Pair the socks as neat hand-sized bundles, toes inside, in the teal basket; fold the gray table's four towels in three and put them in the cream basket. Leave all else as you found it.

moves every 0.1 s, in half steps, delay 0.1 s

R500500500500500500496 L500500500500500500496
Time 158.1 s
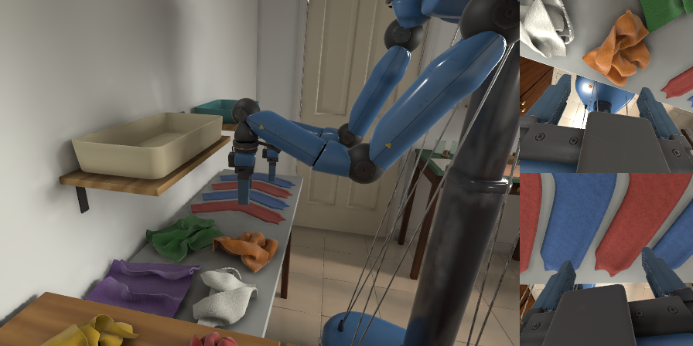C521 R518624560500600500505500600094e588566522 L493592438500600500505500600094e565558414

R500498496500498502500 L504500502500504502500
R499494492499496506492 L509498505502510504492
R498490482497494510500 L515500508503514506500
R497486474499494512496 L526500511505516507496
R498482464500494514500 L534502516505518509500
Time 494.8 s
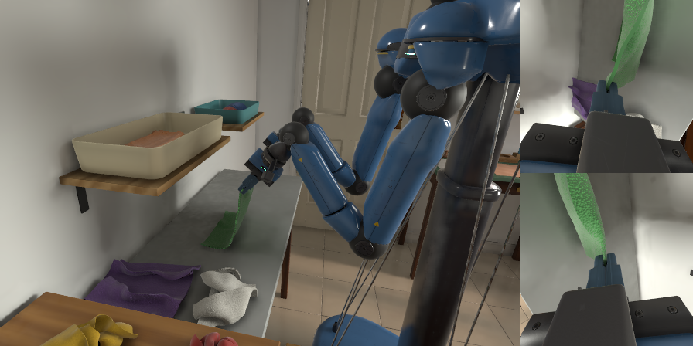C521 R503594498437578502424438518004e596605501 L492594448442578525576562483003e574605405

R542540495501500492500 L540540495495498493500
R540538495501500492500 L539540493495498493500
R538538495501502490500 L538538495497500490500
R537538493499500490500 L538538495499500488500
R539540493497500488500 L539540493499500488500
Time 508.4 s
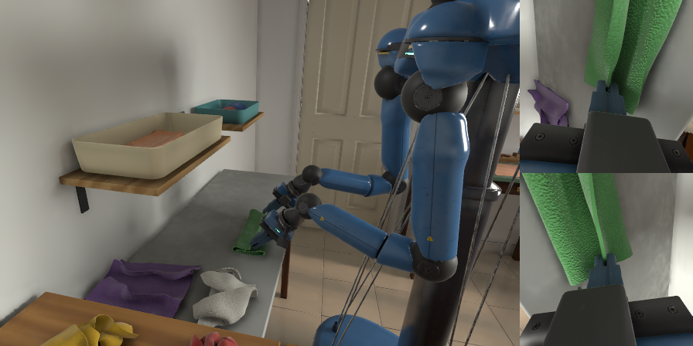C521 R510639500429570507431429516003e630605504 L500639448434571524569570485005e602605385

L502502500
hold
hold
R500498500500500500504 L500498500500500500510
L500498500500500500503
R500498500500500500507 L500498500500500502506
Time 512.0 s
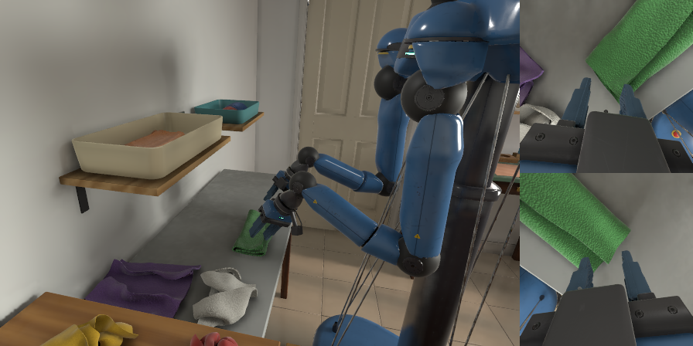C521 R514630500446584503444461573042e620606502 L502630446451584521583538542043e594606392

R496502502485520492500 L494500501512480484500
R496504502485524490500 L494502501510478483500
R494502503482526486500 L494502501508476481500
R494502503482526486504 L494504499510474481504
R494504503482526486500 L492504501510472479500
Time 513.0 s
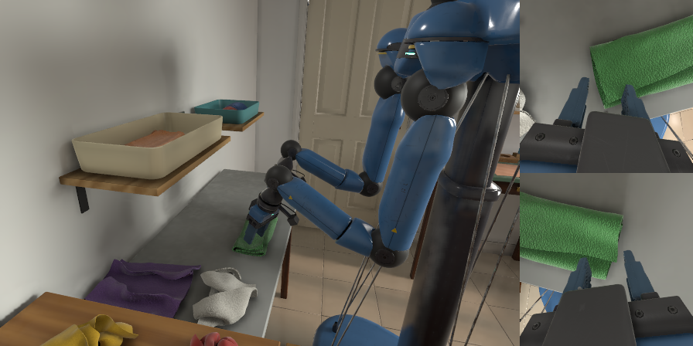C521 R510632501469595492486504599047e602606502 L498632447475595521555496583048e579606401

R494504503482526488500 L494504501510474479500
R494504503482524488500 L494502501510476481500
R494504501484520488500 L494502503508480483500
R496504500487518490500 L494504503508482485500
R496502500489516491500 L496504500506484487500
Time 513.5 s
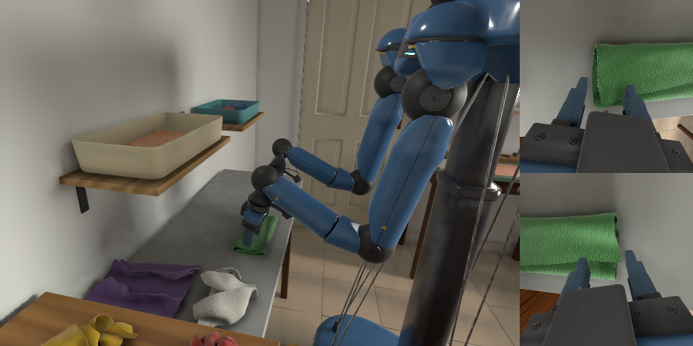C521 R509633502477596484507518598050e596605504 L497633447486596524536482592051e573605403

R498502500491514493504 L498502500505486491503
R498500500495510495500 L498500500503490494500
R498500500498506496500 L498500500502494496500
hold
hold
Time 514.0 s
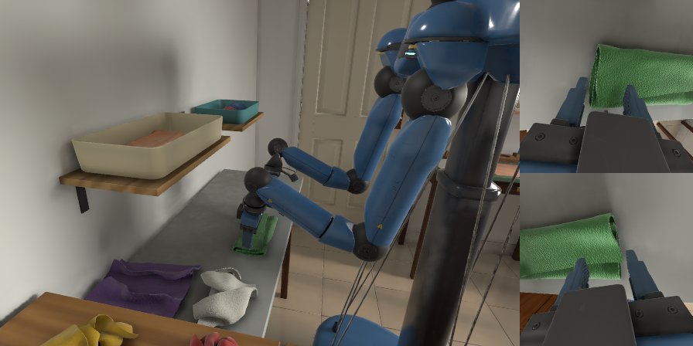C521 R508634502481596480518523596054e594605504 L496634447491596527525476594054e571605403

hold
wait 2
R502504502504500498496
R502510504507500493492
R502516504511502489500
R502520504511502489488
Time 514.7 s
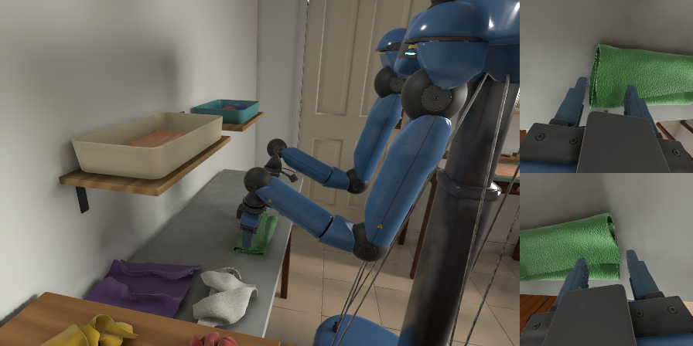C521 R508635502484597484519519596054e592605504 L496634447491596527525476594054e571605403

R500520504511502491500
R500522504509502491500
R502522502505500491500
R502522502503500494500
R500518500502500496500
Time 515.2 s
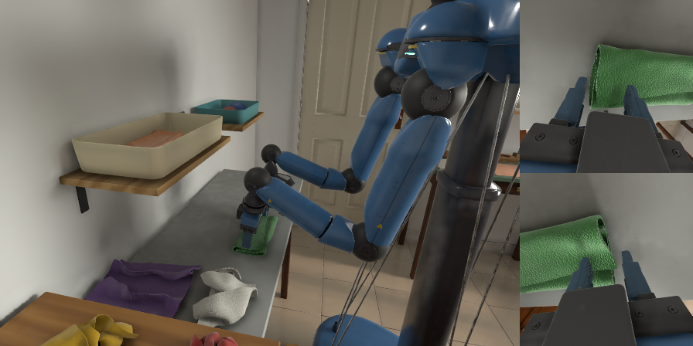C521 R509642503493599492522509597042e590604503 L496634447491596527525476594054e571605403

R500512500502500496500
R500506500
hold
R500502500
hold
R500502500500500500489
R500502498
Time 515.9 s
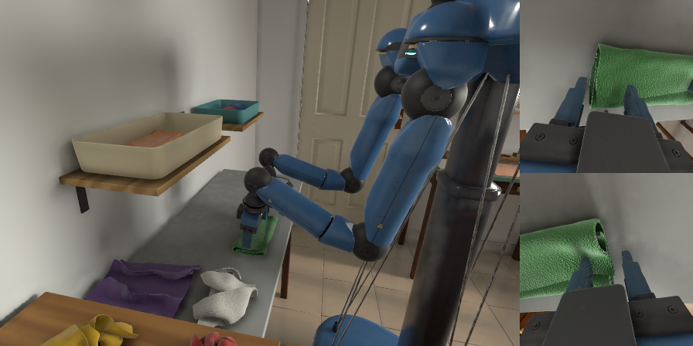C521 R509644503495600493522508597042e589604503 L496634447491596527525476594054e571605403

R500500496498500500479
R499500492
R497502490500500500490
R497502488500500500490
R499500488498500500491
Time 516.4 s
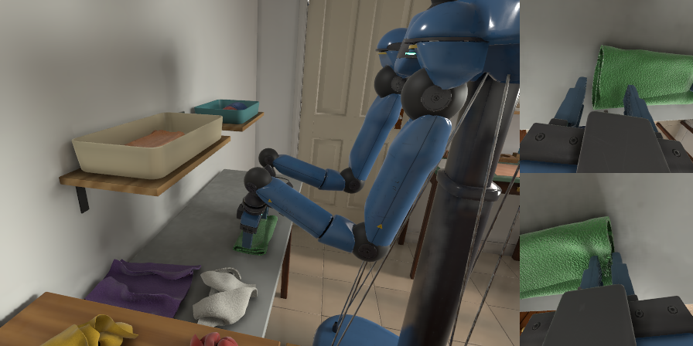C521 R508644501495600492522509597010e589604503 L496634447491596527525476594054e571605403

R499502490498500500493
R499504492498500500495
hold
hold
hold
R504502498498500502500
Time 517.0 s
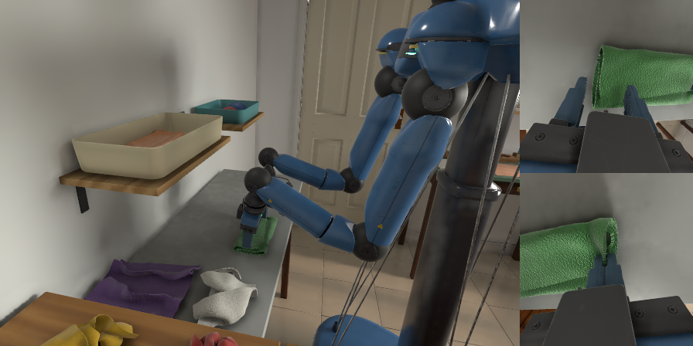C521 R507643500494599491522510597005e588604503 L496634447491596527525476594054e571605403

R505494495498500504500
R506490497497500506500
R508488497497498506490
R512490497497498506500
R515494494497500506500
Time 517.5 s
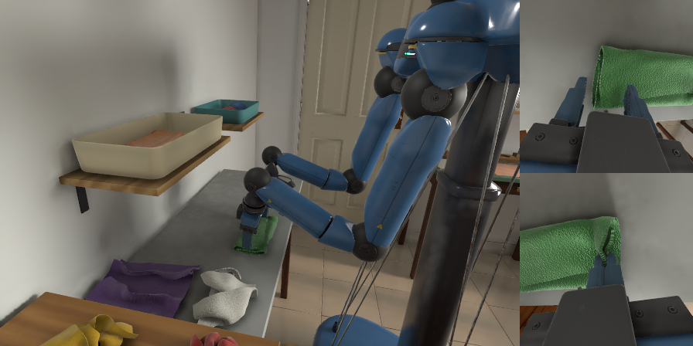C521 R509640499488599488520514597005e593605503 L496634447491596527525476594054e571605403

R517496494497500504500
R519498494497500504500
R517498494
R513500494498500502500
hold
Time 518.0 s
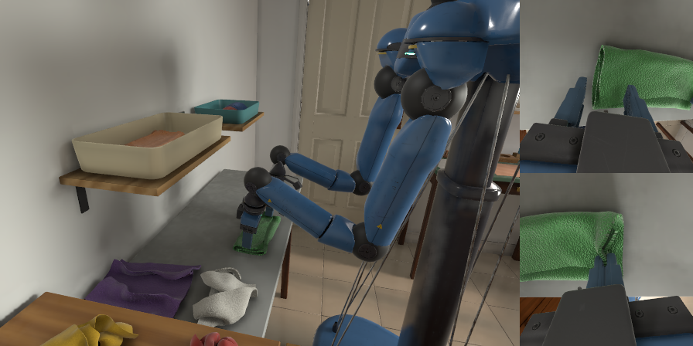C521 R514640498485598487520516597004e599606502 L496634447491596527525476594054e571605403

R502500500
hold
hold
R502504500
R504506502
R504508502
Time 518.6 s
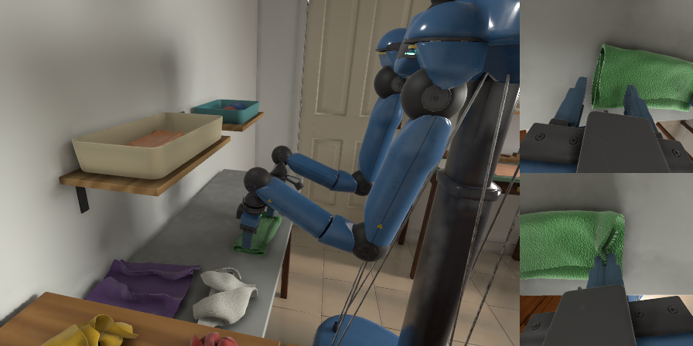C521 R514640497485598486520517597004e600606502 L496634447491596527525476594054e571605403

R504508502
hold
hold
hold
R500500500500498500510
R500500502498498500517
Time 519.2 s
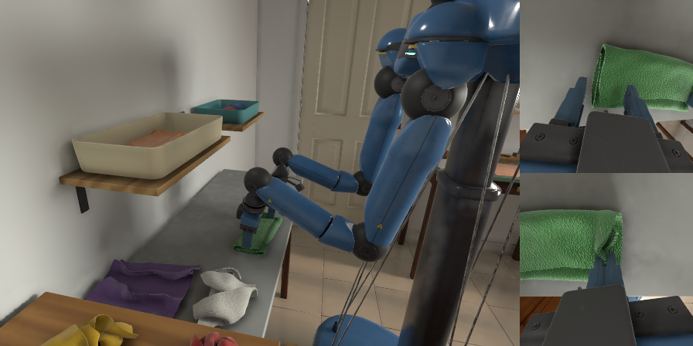C521 R515642498485598486520517597004e601606502 L496634447491596527525476594054e571605403

R503500506
R503500508498500500528
R503500508
R501498506498500500524
R499492506496500500500
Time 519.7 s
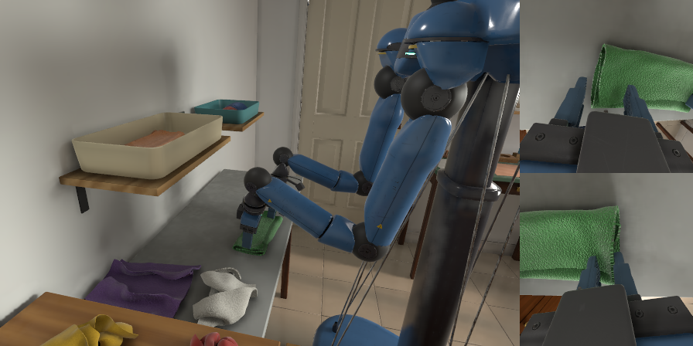C521 R516642499484598485519518596037e601606503 L496634447491596527525476594054e571605403

R499484508496500502507
R497478508496500502500
R495476509494500503508
R495478507
R497484504498498502500
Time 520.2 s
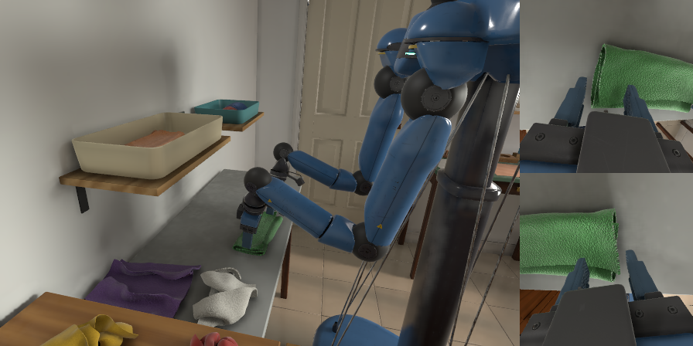C521 R515636502482596481519523596054e600606503 L496634447491596527525476594054e571605403

R498492502
hold
R500498500
hold
R500500500500502500500
R498508498498506500500 L500508502500506498500
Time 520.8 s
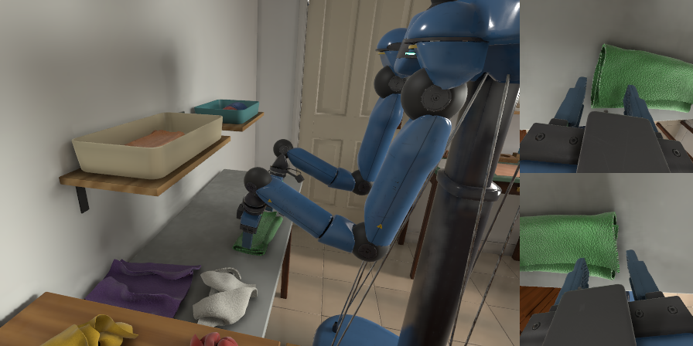C521 R514635502482596480518523595054e599606504 L496634447491596527525476594054e571605403

R496516497498508498500 L502520502500510496500
R494522497500510498500 L502528502500510496500
R494526497500510498500 L500532504500508496500
R498526498 L500530502500504496500
R500524500500502498500 L500526500500502496500
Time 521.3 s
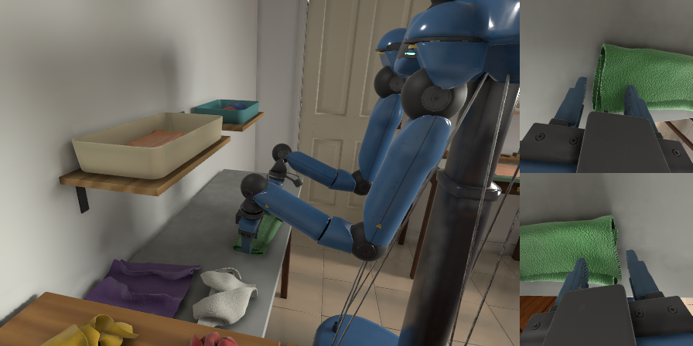C521 R513641501482596480526524594054e600606503 L496641448496596527531476592054e570605404

R500520500500500498500 L500520500
R500514500500500498500 L500514500
R500508500
hold
L502510500500500498500
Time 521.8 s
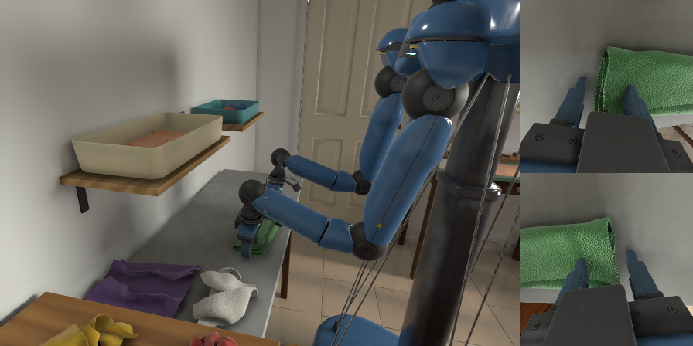C521 R513644501483597481527523594054e600606503 L496644448497596526532476592053e570605404

hold
R500508500498500500491 L502510500500500498492
R500508498 L502508502
R499508494498500500483 L503508506502500498484
R497508490 L503506512504500498500
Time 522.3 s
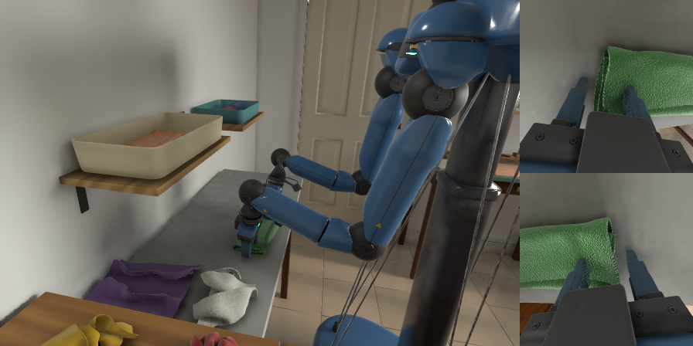C521 R513644501483597481527523594043e600606503 L496644448498597526531476592038e570605404

R495506489496498500485 L504506514504500500490
R495504491 L503506512504500500500
R497502492496500500497 L501504508
R498502496498500500490
hold
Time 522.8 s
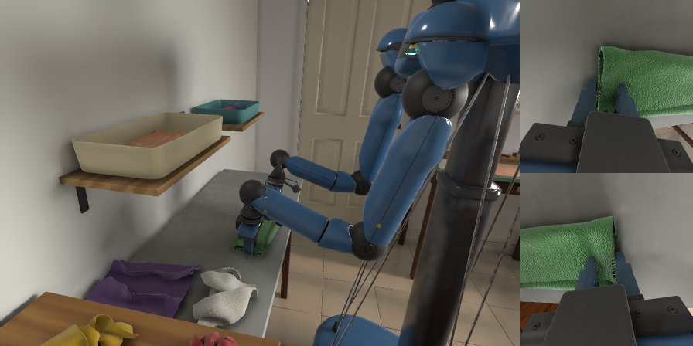C521 R512644499483596479526525593019e599606503 L497644450498596527531475592029e570605404

R500504500500500500509
hold
hold
hold
hold
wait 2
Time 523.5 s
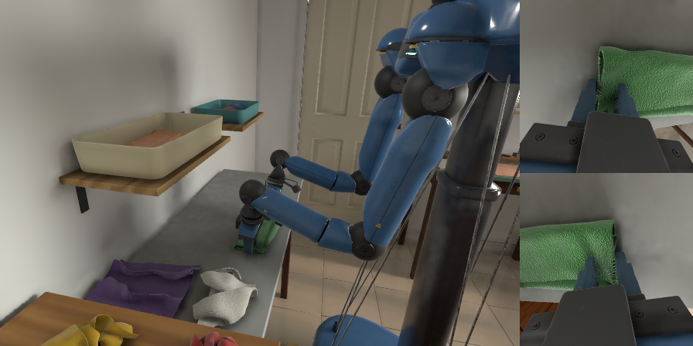C521 R512644499483596479526525593028e599606503 L497644450498596527531475592029e570605404

R498502498494500503490 L501504506508500497490
R498502496486500504490 L501502508516502496490
R497502494482498504490 L501504510518502496490
R497504492483498506500 L501506510519502494500
R497506492483498506500 L501506508517502494490
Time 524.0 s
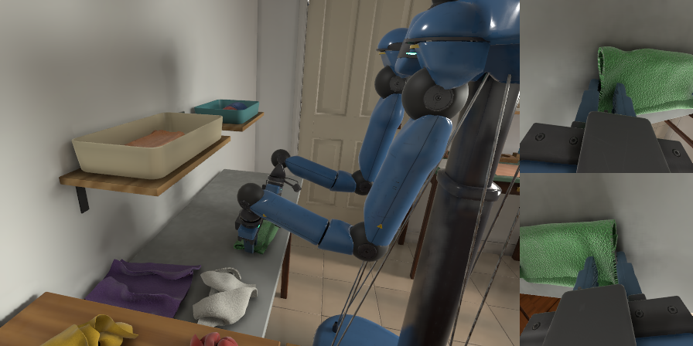C521 R512644498479592467524538590019e601606504 L497644451503592540531462587020e570605403

R495502495484498504490 L501504506516502496490
R495504495490500503490 L501504506510500497490
R496504497496500502491 L501506506504500498490
L500506504502500500493
L498502500500500500495
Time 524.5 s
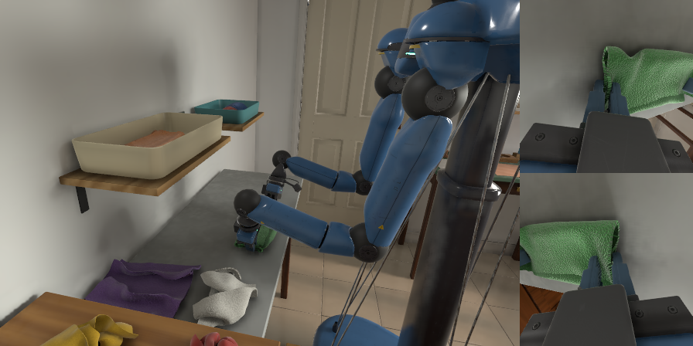C521 R512644497478590461522543587011e601606504 L498644452504589545531456584008e570605402

R500502498500500500495
R500502500500500500495
R500502500500500500495 L500504500
hold
hold
R498494500504500502500 L498496498498498504500
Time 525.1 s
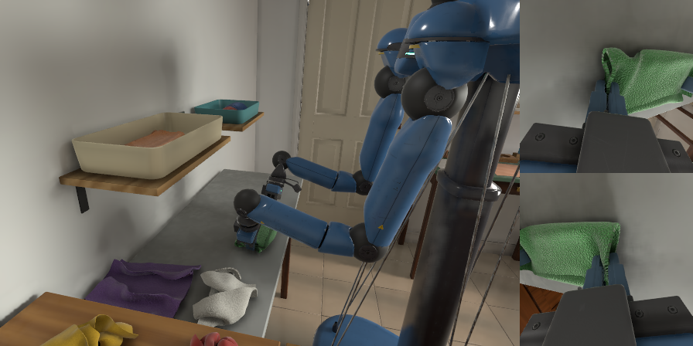C521 R512644497478589461522544587006e601606504 L497644452504589545531456584007e570605402

R496484500506500503500 L496486497497498506500
R496474502507498505500 L493476495497498508500
R494466503507498507500 L493466495497498510500
R490464499507498507500 L493464493499496510500
R485464496505496509490 L491464491501494512500
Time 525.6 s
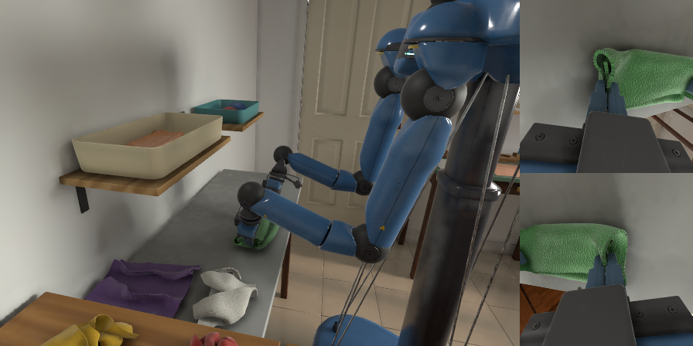C521 R510636497473590466518539590005e601606504 L496636451495590543532461586006e572605402

R481462494505496511500 L486462488501494512500
R477462491505496511500 L486462486499494512500
R477464491505494511500 L486464486499494512500
R479468490505494509500 L488470485499496510500
R485476492505496507500 L493478489501496508500
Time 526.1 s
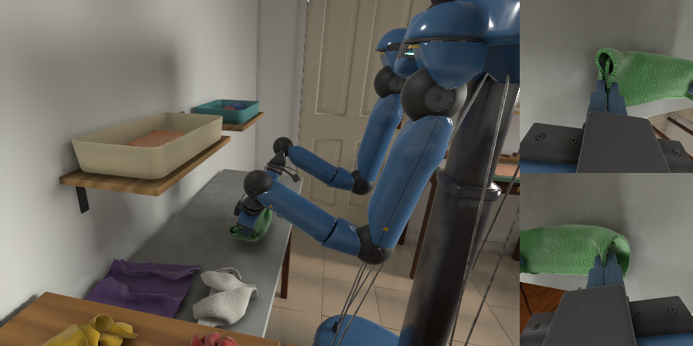C521 R504627495466589469511537592005e597606504 L492627447484589543532464588006e573606401

R489486495503498506500 L495484493501498506500
R496492498
hold
hold
hold
L500498500
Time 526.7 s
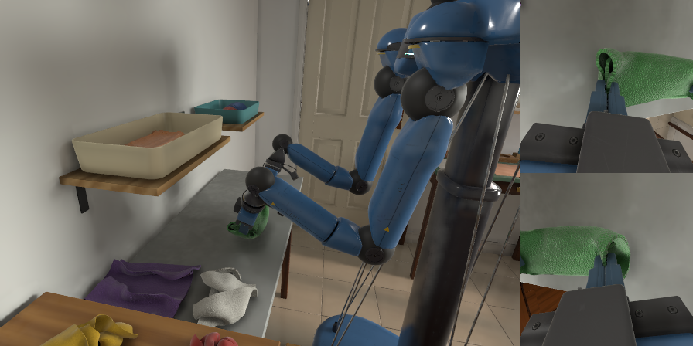C521 R503625494464588470509536593005e596606504 L492625446481588543532464588006e573606401

R498496498502500502500 L498494498500500502500
R497492494502500504500 L498490498500500504500
R497488490501500506500 L498488496501500506500
R497486488501498506500 L498486496501500506500
R495486491503498506500 L498488496500500504500
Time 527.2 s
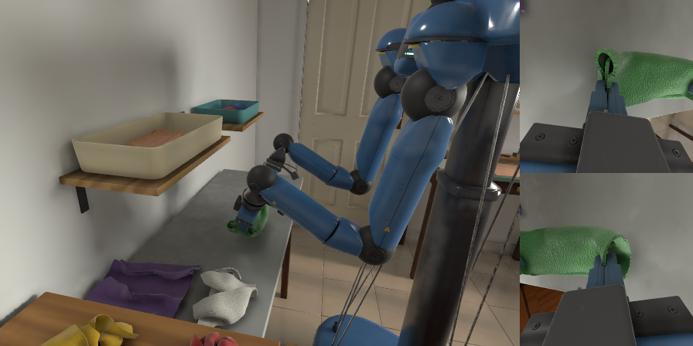C521 R502622492461587471508535593005e597606503 L491622446477587544533465587006e574606401

R495488495 L498490498500500504500
R498494496500500502500
L500498500
hold
hold
R500496500 L500496500
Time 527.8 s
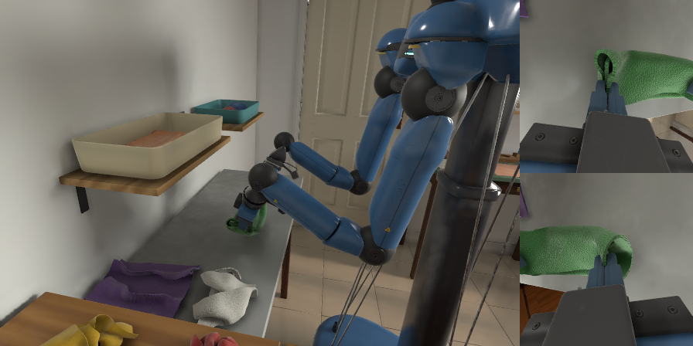C521 R501621491460587471508535593005e596606503 L491621446476587544534465587006e574606400

R500488500e500490500 L500488500e500490500
R500478500e502476500 L500478500e502476500
R500468500e502464500 L500466500e502464500
R502458500e500460500 L502458500e500460500
R502448500e496458500 L502448500e496458500
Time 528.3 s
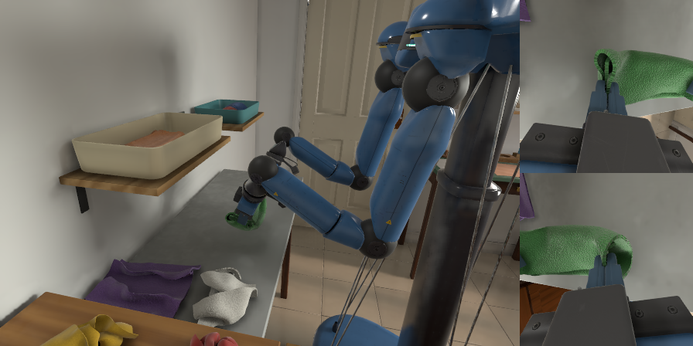C521 R501614491460587471508535593005e596599503 L491614446476587544534465587006e574599401

R500450500e496458500 L500450500e496458500
R500454500e498458500 L500454500e498458500
R500458500e500460500 L500458500e500460500
R500462500e502460500 L500462500e502460500
R500462500e502460500 L502462500e502460500
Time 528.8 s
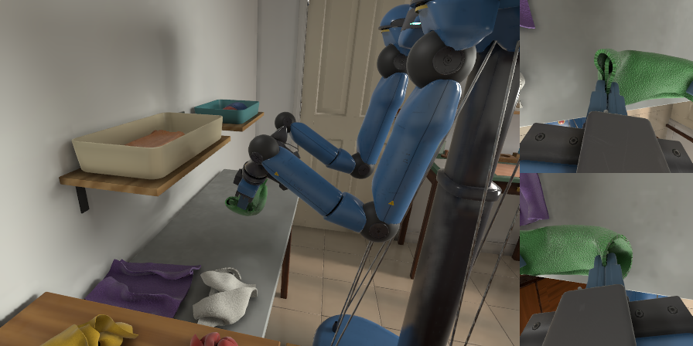C521 R501600491460587471508535593005e596587503 L491600446476587544534465587006e573587401

R500458500e500460500 L502460500e500460500
R500456500e500460500 L500458500e500460500
R500458500e500460500 L500458500e500460500
R500460500e502460500 L500458500e500460500
R502462500e502460500 L500460500e500460500
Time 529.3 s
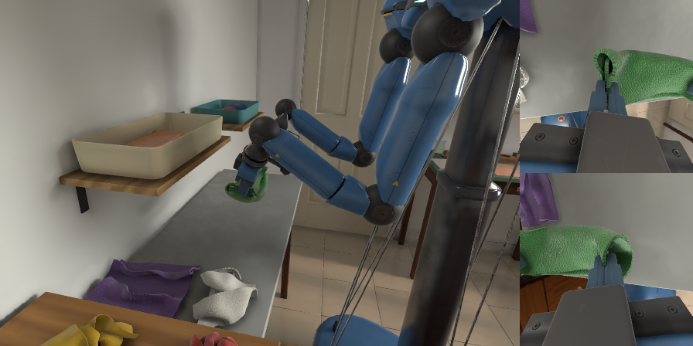C521 R501589491460587471508535593005e596576503 L491589446476587544534465587006e573576401

R502460500e502460500 L500460500e500460500
R500460500e500460500 L500460500e502460500
R500458500e500460500 L500460500e500460500
R500460500e500460500 L502460498e502460500
R500466500e504460500 L502466498e504460500
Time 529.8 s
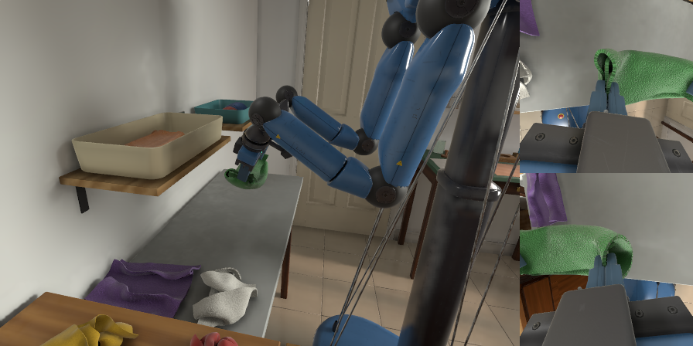C521 R501578491460587471508535593005e596565503 L491578446476587544534465587006e573565401

R500476500e508464499 L500476500e506464499
R502486500e506480499 L500486500e504478500
hold
hold
hold
